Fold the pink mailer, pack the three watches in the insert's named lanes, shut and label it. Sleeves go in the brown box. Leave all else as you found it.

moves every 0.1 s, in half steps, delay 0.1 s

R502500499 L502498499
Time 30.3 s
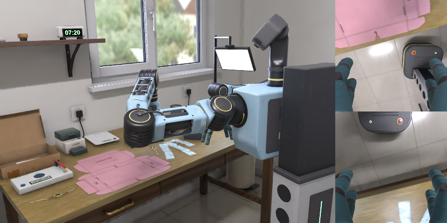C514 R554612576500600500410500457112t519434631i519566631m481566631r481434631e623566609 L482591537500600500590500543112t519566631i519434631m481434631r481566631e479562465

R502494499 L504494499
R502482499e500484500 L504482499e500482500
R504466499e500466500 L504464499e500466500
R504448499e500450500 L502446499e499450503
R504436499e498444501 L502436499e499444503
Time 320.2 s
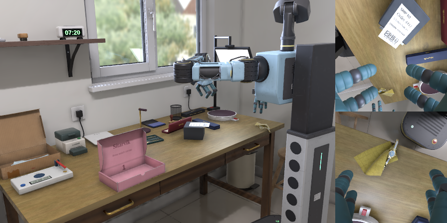C514 R640611705500600500451500413112t518434631i519566631m481566631r481434631e716559704 L554583668515597517455492589036t519526611i519474611m481474611r481526611e518536587

R465500478 B500485500
R466500480 B499485500
R466500480 B499485500
R469498480 B499486500
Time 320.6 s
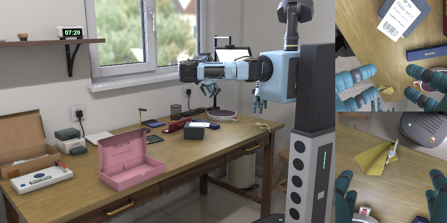C514 R640611705500600500451500413112t518434631i519566631m481566631r481434631e716561708 L560583671516597517455492589036t519526611i519474611m481474611r481526611e524536590

R470498482 B499486500
R470498482 B499487500
R470498482 B500487500
R471500483 B500488500
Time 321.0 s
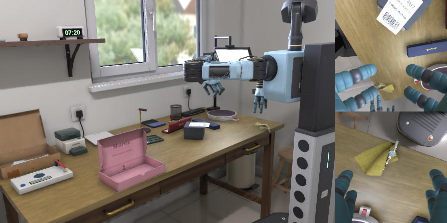C514 R640611705500600500451500413112t518434631i519566631m481566631r481434631e716563712 L565583674515597517455492589036t519526611i519474611m481474611r481526611e529536593

R472500485 B499488500
R474500484 B499489500
R477498484 B500489500
R477498484 B500490500
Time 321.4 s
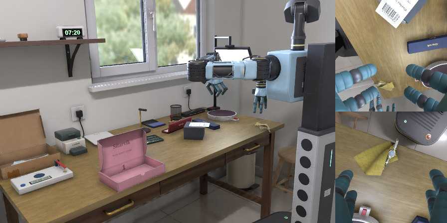C514 R640611704500600500451500413112t518434631i519566631m481566631r481434631e715565715 L570583676515597517455492589036t519526611i519474611m481474611r481526611e534536595

R476500487 B499490500
R479500488 B499491500
R482498488 B500491500
R484498487 B500492500
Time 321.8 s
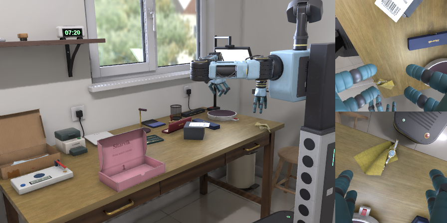C514 R640611705500600500452500413112t518434631i519566631m481566631r481434631e714566717 L573583678515597517455492589036t519526611i519474611m481474611r481526611e538536597

R483500490 B500493500
R485500489 B500494500
R486498490 B500494500
R489498491 B499494500
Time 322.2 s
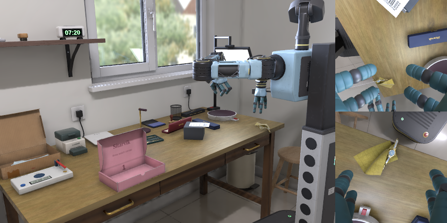C514 R639611705500600500451500413112t518434631i519566631m481566631r481434631e714566719 L576583680516597517455492589036t519526611i519474611m481474611r481526611e541536599

R491498494 B499495500
R494500495 B500496500
R494500495 B500497500
R494500495 B500498500
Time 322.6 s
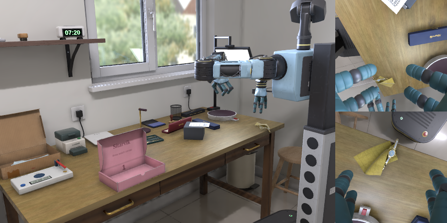C514 R640611705500600500451500413112t518434631i519566631m481566631r481434631e714567720 L578583681515597517455492589036t519526611i519474611m481474611r481526611e543536600

B500498500
R498498497
hold
hold
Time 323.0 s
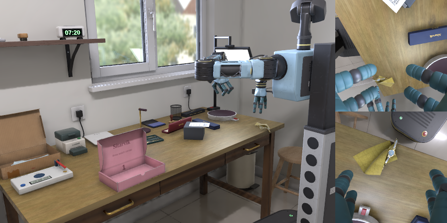C514 R639611704500600500451500413112t518434631i519566631m481566631r481434631e713567720 L578583681516597517455492589036t519526611i519474611m481474611r481526611e543536600

hold
E505502
E526510
E557522
E590534
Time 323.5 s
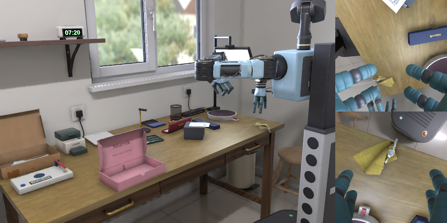C514 R639611704500600500451500413112t518434631i519566631m481566631r481434631e713567720 L578583681516597517455492589036t519526611i519474611m481474611r481526611e543536600

E612542
E616544
E602539
E571527
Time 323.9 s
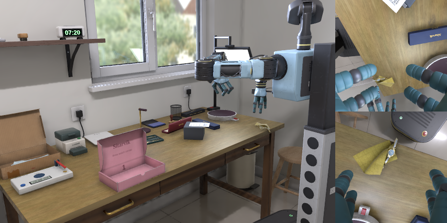C514 R639611704500600500451500413112t518434631i519566631m481566631r481434631e713567720 L578583681516597517455492589036t519526611i519474611m481474611r481526611e543536600

hold
hold
hold
hold
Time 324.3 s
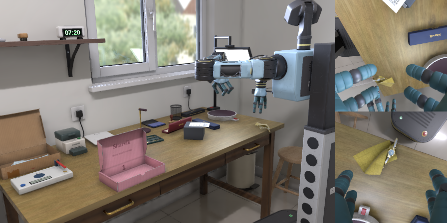C514 R639611704500600500451500413112t518434631i519566631m481566631r481434631e713567720 L578583681516597517455492589036t519526611i519474611m481474611r481526611e543536600

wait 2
Rt500501500i500499500m500499500r500501500 Lt500499499i500501499m500501499r500499499
R508500503494502503500t500512500i500488500m500488500r500512500 Lt500497498i500503498m500503498r500492498
R515502507488506505500t500512500i500488500 Lt500496499
R521504514483508509500t500512500i500489500m500489500r500511500 Lt500496499i500504499m500504499r500497499
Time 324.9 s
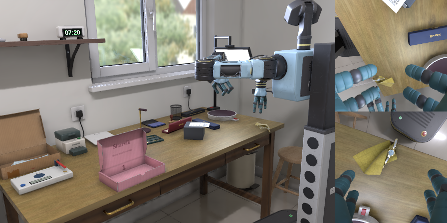C514 R639611705499600499451499413104t518441631i519561632m481560632r481440632e714567720 L578583681516597517455492589033t519525609i519475610m481475610r481523610e543536600

R525506516481510508500t500511500i500489500m500489500r500510500 Lt500495500i500505500m500505500r500497500
R528506519481510510500t500512500i500489500m500489500r500511500 Lt500495500i500505500m500505500r500498500
R528506519481510510500t500511500i500489500m500489500r500511500 Lt500499500i500501500m500501500
R528508519481508510500t500511500i500489500m500489500r500510500 Lt500498499i500504498m500504498r500495498
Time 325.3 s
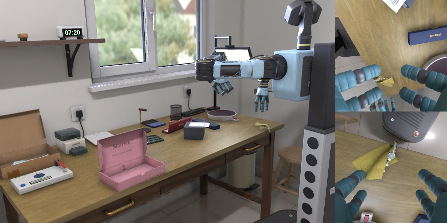C514 R643612707494599488447487416076t519455631i519548631m481547632r481453632e721567720 L578583681516597517455492589023t519519609i519480609m481480609r481519609e543536600

R528508519479508508500t500512500i500489500m500489500r500511500 L506500499500502500500i500502499m500502499r500498499
R528508519479510508500t500512500i500489500m500489500r500511500 L522510500500516504500t500497499i500504498m500504498r500496498
R528510519481510508500t500512500i500489500m500489500r500511500 L544520502499530506500t500500501i500499501m500499501r500501501
R528510519481510510500t500512500i500488500m500488500r500512500 L566532506499542508500i500500501m500500501r500502501
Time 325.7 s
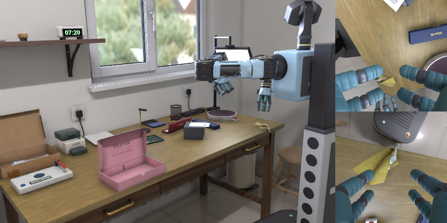C514 R647613710488597478444475421050t519469631i519536632m481535632r481465632e729567718 L580584681515598516459492591018t519517608i519483608m481483608r481516608e543537601

R528512519481510510500t500513500i500488500m500488500r500513500 L582540505499546508500
R526514518481510510500t500506500i500487500m500487500r500513500 L590546506499548508500
R525516516481508508500t500505499i500489499m500494499r500507499 L594546507499548508500
R523518514481508508500i500494499m500493499r500507499 L594546507499548508500
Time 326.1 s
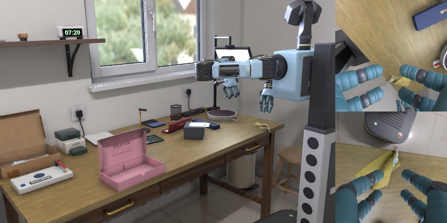C514 R651615713481593468441463428024t519481631i519522632m481522632r481478632e736566716 L592590682514598511484491598020t519518609i519482609m481482609r481518609e544539609

R521522512481510508500t500503499i500497499 L594546507499548510500
R517524510481510508500t500505499i500494498m500492498r500508498 L594546507499548510500
R513524507481510510500t500501500i500498499m500498499r500502499 L594546507499548508500
R508520505481510510500t500503499i500493498m500494498r500506498 L594548505499548508500e543512584
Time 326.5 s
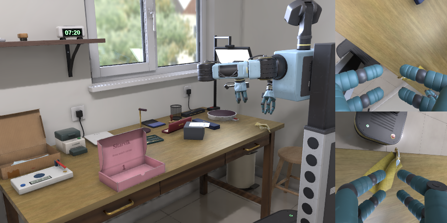C514 R654619715475588459440453435014t519485630i519516630m481515630r481485630e740567714 L608598684511599507512492599020t519518609i519482609m481482609r481518609e548542623

R506518503481510508500t500498501i500501501m500501501r500499501 L594548507499548508500e550516585
R504516500 L594546505499548508500e557516583
R502520500 L594546505499548508500
R500524498498500502500 L592546504499548508500
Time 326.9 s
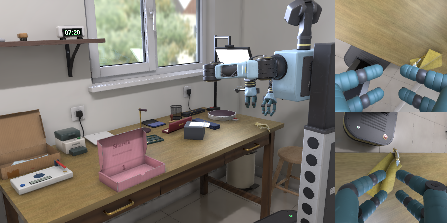C514 R655622716470583452439445443014t519484631i519515630m481515631r481485631e742568712 L623606685508600503538494592020t519518609i519482609m481482609r481518609e556544637

R500528498 L592548506499548508500
R500530498r500499500 L590552508499548508500
R500532498 L587556510499548508500
R500532496 L581562511501544506500
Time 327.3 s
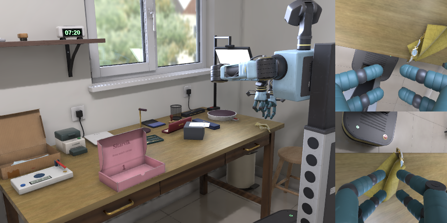C514 R655627716469582452440444443015t519484631i519516631m481515631r481484631e741570712 L639615687502600500565499576020t519518609i519482609m481482609r481518609e571549652

R500532496 L573568513502536504500
R500530496 L563568514502522502500
R498526498 L553566515
R498522498 L539556514502504500500
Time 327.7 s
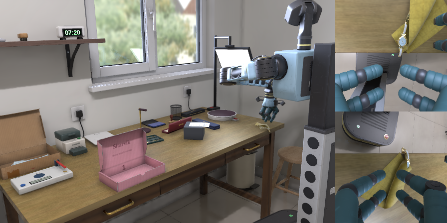C514 R655632716469582452440444443015t519484631i519516631m481515631r481484631e741571711 L650625689500600499576500565020t519518609i519482609m481482609r481518609e581553657

R498516498 L527544511
L516528505
hold
R500500498
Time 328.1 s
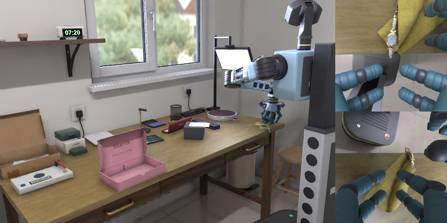C514 R655635716469582452440444443015t519484631i519516631m481515631r481484631e740573711 L654632691500600500576500565020t519518609i519482609m481482609r481518609e587557659

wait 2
R500502498
R500506498
R498510498
R498512498
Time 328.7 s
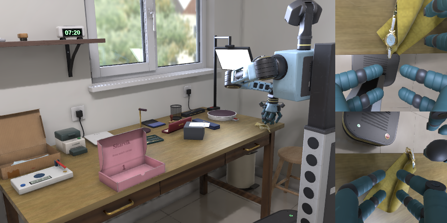C514 R655635716469582452440444443015t519484631i519516631m481515631r481484631e740573711 L654633691500600500576500565020t519518609i519482609m481482609r481518609e588558659

R500514498
R500514498
R500516496
R500516496
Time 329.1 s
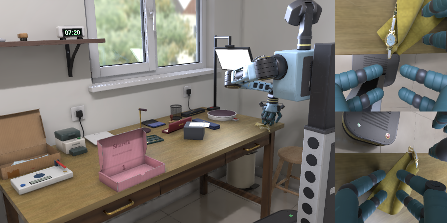C514 R655637716469582452440444443015t519484631i519516631m481515631r481488629e739574710 L654632691500600500576500565020t519518609i519482609m481482609r481518609e588558659

R500496498r500494502
Rr500492503
Rt500498501r500490504
Rr500491503
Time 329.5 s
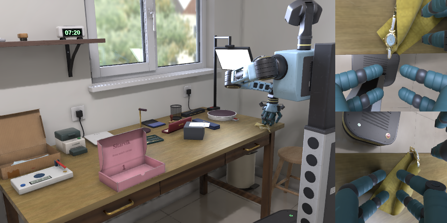C514 R655638716469582452440444443015t519484631i519516631m481515631r481488629e739574710 L654633691500600500576500565020t519518609i519482609m481482609r481518609e588558659

Rr500491503
Rr500491503
R500502496r500491503
R500504496r500491503
Rr500490503
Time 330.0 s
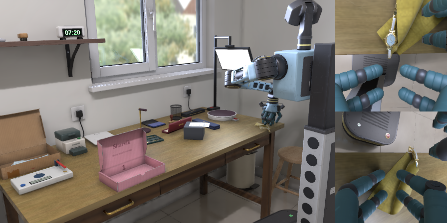C514 R655637716469582452440444443016t519484631i519516631m481515631r481486630e739573710 L654632691500600500576500565020t519518609i519482609m481482609r481518609e588558659

hold
Rr500489503
hold
Rr500488503
hold
Rr500487503
L500500498502500502500t500498500i500501500m500501500r500499500
Rr500486503 L500506496511502509500t500498499i500503499m500503499r500497499
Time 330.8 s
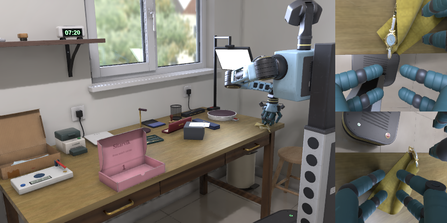C514 R655637716469582452440444443016t519484631i519516631m481515631r481486630e739573710 L654632691500600500576500565020t519518609i519482609m481482609r481518609e588558659

L501516492522504518500t500497499i500503500m500503500r500497500
Rr500486504 L501526490532504525500t500497498i500504498m500504498r500496498
Rr500485504 L503530488537504530500t500500501i500500501m500500501r500500501
L503534488537504530500t500498499i500503498m500503498r500497498
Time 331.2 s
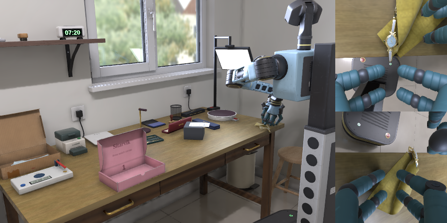C514 R655637716469582452440444443016t519484631i519516631m481515631r481486630e739573710 L654635690490599512577500563013t519515608i519485608m481485608r481515608e590557660

L501534492537506530500t500500501i500500501m500500501r500500501
Rr500484504 L498534498534506525500t500498499i500503499m500503499r500496499e544524502
L496532502528504521500t500500501i500499501m500499501r500501501e535534495
L494530503519502514500i500499501m500499501r500501501e519534492
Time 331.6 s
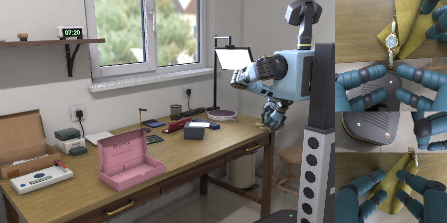C514 R655637716469582452440444443016t519484631i519516631m481515631r481485631e739573710 L654641690475592532579500561011t519514608i519487608m481487608r481513608e598558662

Rr500484504 L493526505
Rr500483504 L493520505
L495514506
hold
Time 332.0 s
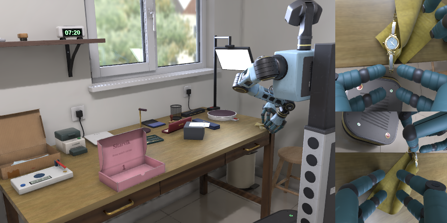C514 R655637716469582452440444443016t519484631i519516631m481515631r481485631e739574710 L653645691471588537579500561013t519515609i519486609m481486609r481514609e601563661

Rr500482504
hold
L498500498t500495500i500505500m500505500r500495500
hold
Lt500495500r500495500
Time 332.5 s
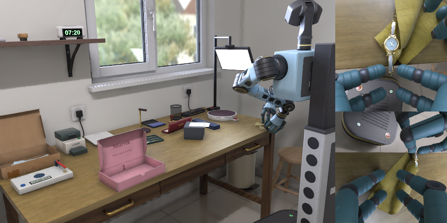C514 R655637716469582452440444443016t519484631i519516631m481515631r481485631e739574710 L653646692472588537579500561011t519514609i519486609m481486609r481514609e601563660

Rr500481504 Lt500495500i500505500m500505500r500495500
Lt500495500i500505500m500505500r500495500
Lt500495500i500505500m500505500r500495500
Lt500499499i500502499m500501499r500498499
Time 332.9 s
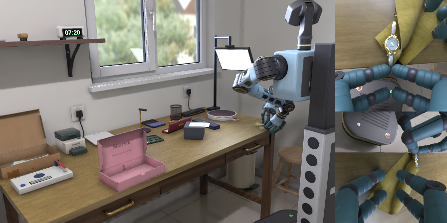C514 R655637716469582452440444443016t519484631i519516631m481515631r481485631e739574710 L653646691472588537579500561000t519506609i519493609m481493609r481507609e601563660

Rr500480504 Lt500498497i500504497m500503497r500496497
Lt500496497i500506496m500505496r500495496
Li500506496m500506496r500494496
Lt500495497
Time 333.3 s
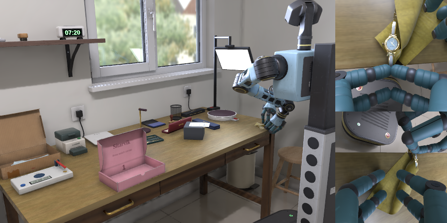C514 R655637716469582452440444443016t519484631i519516631m481515631r481485631e739574710 L653646691472588537579500561000t519506609i519493609m481493608r481506609e601563660

Li500507495m500506496r500494496
Lt500495496i500508494r500493495
Rr500479503 Lt500494496m500507495
Li500509493m500508494r500492494
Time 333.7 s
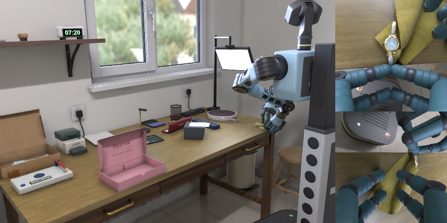C514 R655637716469582452440444443016t519484631i519516631m481515631r481485631e739574710 L653646691472588537579500561000t519506609i519493609m481494608r481505608e601563660

Lt500493495i500510493
Lm500509494
Rr500479504
hold
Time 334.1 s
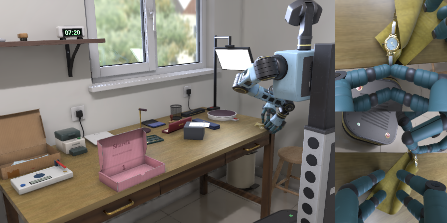C514 R655637716468582452440444443016t519484631i519516631m481515631r481484631e739574710 L653646691472588537579500561000t519506609i519493609m481494608r481505608e601563660

hold
hold
R502508498 L498490498494504495500
L494478495487508491500
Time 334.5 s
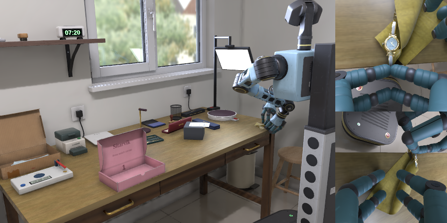C514 R655637716468582452440444443016t519484631i519516631m481515631r481484631e739574710 L653646691472588538579500561000t519506609i519493609m481495608r481505608e601563660

L492470495483512486500
L491466493479514486500
L486466495477518486500
Rr500478504 L480466496475524488500
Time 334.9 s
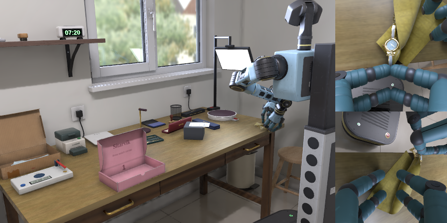C514 R655637716468582452440444443016t519484631i519516631m481515631r481484631e739574710 L652642691479592532583500556000t519505609i519493610m481495608r481505608e595560660

L476466498473528487500
L474466496471532487500
L474466496471532485500
L474466498473532486500
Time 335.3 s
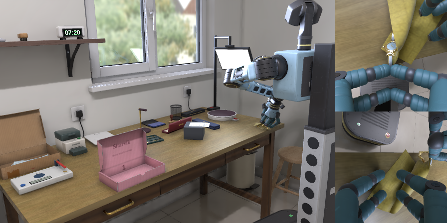C514 R655637716468582452440444443016t519484631i519516631m481515631r481484631e740574710 L648636690490598518591501541000t519505609i519493610m481495608r481505608e584554658

L474468498475530490500
L474470500477528492500
L474472500478528496500
Rr500477504 L472474499480526496500
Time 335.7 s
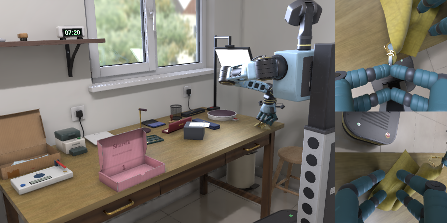C514 R655637716468582452440444443016t519484631i519516631m481515631r481484631e740574710 L645631689498600506596500527000t519505609i519493610m481495608r481505608e580552657

L472476499480526496500
L472476499480526496500
L474476498480526498500
L474474500480526498500
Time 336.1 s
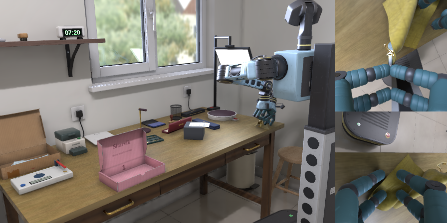C514 R655637716468582452440444443016t519484631i519516631m481515631r481484631e740574710 L640627689500600495599500512000t519505609i519493610m481495608r481505608e577550656

L470474499482528498500i500511491
L466476499486528501500
L466476499490530501500
L466476499492530501500
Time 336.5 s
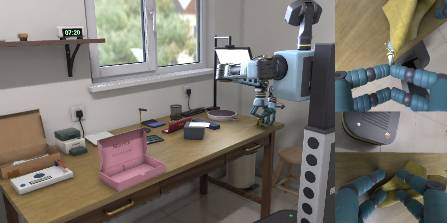C514 R655637716468582452440444443016t519484631i519516631m481516631r481484631e740574710 L636623689500599485600500497000t519505609i519493610m481495608r481505608e575548655

Rr500476504 L466476499492530501500
L466476499492528501500
L474482498494520501500
Li500509493r500491494
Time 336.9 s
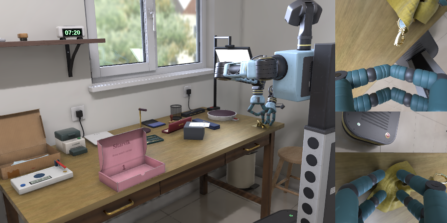C514 R655637716468582452440444443016t519484631i519516631m481516631r481484631e740573710 L630619689496598481598500478000t519504608i519494609m481495608r481505608e573545654

hold
L498500500500502500500
Lr500491493
hold
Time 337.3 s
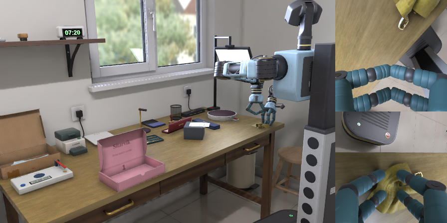C514 R655637716468582452440444443016t519484631i519516631m481516631r481484631e740573710 L628618689495598480597500475000t519504608i519494609m481494608r481505609e573545654

Lt500495496m500508494r500492493
Lt500498498i500504496m500504497r500496496
Lt500500499i500501499m500500499r500500499
L500500500t500501500
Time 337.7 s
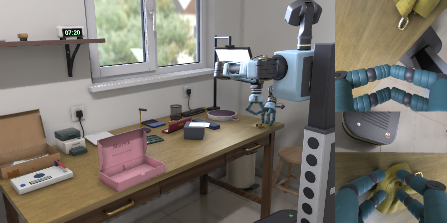C514 R655637716468582452440444443016t519484631i519516631m481516631r481484631e740574710 L628618689495598480597500475000t519505609i519494609m481494608r481506609e573545654

Li500501499m500500499
hold
Rr500475504 Li500501498
Lt500499499
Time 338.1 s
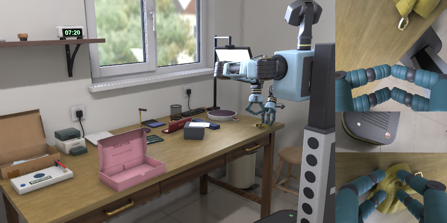C514 R655637716468582452440444443016t519484631i519516631m481516631r481484631e740574710 L628618689495598480597500475000t519506609i519493609m481493608r481506609e573545654

hold
L500500500
L504504502504504498500t500501500i500500499m500500499r500501499
L507510509508510497500t500510501i500492501m500492501r500509501
L513518513515518493500t500516501i500483501m500483501r500517501
L516524520517522491500t500518501i500482501m500482501r500519501
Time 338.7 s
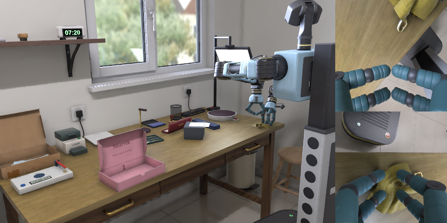C514 R655637716468582452440444443016t519484631i519516631m481516631r481484631e740573710 L629619690495598483596500472005t519511609i519489609m481490609r481510609e573545654

L520528522519522492500
L522530524519522492500r500507500
L522530524521522492500i500498500r500502500
L520528524521524490500m500499500
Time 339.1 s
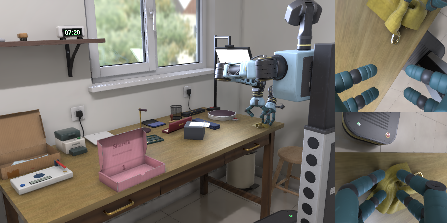C514 R655637716468582452440444443016t519484631i519516631m481516631r481484631e740573710 L632624694498600493592499460034t519525610i519475609m481475609r481525610e574547655

L516524520521524490500
L513520515521522490500t500500501
L509514511517518493500t500500501
L506508505511512495500t500499500
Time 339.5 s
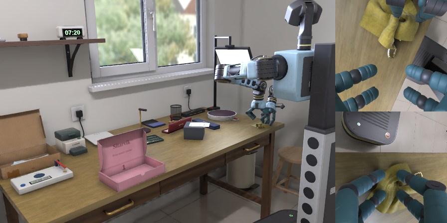C514 R655637716468582452440444443016t519484631i519516631m481516631r481484631e740573710 L635628697504600505585500447035t519526610i519475610m481475609r481525610e573549654

Lt500500499
Rr500475504
hold
hold
L498512500498502502500t500499500i500501500m500501500r500499500
